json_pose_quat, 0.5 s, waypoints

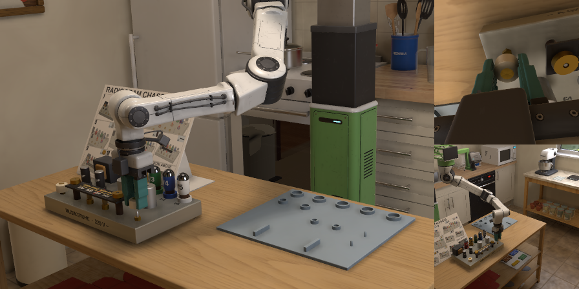R 880 17 93, 0 0 -100, -2 -100 0, 31. Base. Camera 1753 1078 608, -71 -65 -27, -66 75 -5
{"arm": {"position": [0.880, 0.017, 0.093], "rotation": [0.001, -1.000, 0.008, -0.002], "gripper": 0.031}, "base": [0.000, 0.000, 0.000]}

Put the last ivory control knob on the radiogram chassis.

{"arm": {"position": [0.879, 0.016, 0.073], "gripper": 0.021}}
